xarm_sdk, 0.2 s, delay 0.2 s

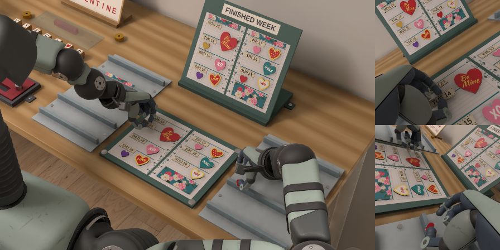R 448 -252 29, -20 32 -93, 85 53 1, 13, tips 14 21 91, 14 58 92, 6 37 63, -8 34 56. L 513 16 15, -4 -37 -93, -99 14 -1, 3, tips 14 -26 90, 15 -47 92, 5 -36 58, -8 -35 51. Base. Camera -338 -545 1011, 63 34 -70, 47 -88 0
right.set_servo_cartesian([448.1, -251.9, 29.3, 179.6, -22.3, 122.1])
right.set_gripper_position(142)
right.move_thumb(13.8, 21.0, 90.6)
right.move_index(14.3, 57.6, 91.9)
right.move_middle(5.6, 36.7, 62.7)
right.move_ring(-8.2, 33.7, 55.8)
left.set_servo_cartesian([513.5, 16.1, 15.2, -179.4, -22.0, -98.1])
left.set_gripper_position(33)
left.move_thumb(14.0, -26.2, 90.4)
left.move_index(15.3, -47.4, 92.0)
left.move_middle(5.1, -36.3, 58.0)
left.move_ring(-8.2, -34.9, 50.6)
base.move(0.0, 0.0, 0.0)

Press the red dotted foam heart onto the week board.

right.set_servo_cartesian([448.8, -251.9, 18.7, 179.7, -21.9, 121.6])
right.set_gripper_position(140)
right.move_thumb(13.7, 21.0, 90.6)
right.move_index(14.4, 57.6, 91.9)
right.move_middle(5.6, 36.7, 62.8)
right.move_ring(-8.2, 33.1, 55.4)
left.set_servo_cartesian([513.9, 16.3, 5.3, -179.5, -21.9, -97.1])
left.set_gripper_position(5)
left.move_thumb(14.3, -28.1, 89.6)
left.move_index(15.5, -45.1, 90.6)
left.move_middle(5.0, -36.3, 58.0)
left.move_ring(-8.2, -34.9, 50.5)
base.move(0.2, 0.2, 0.0)
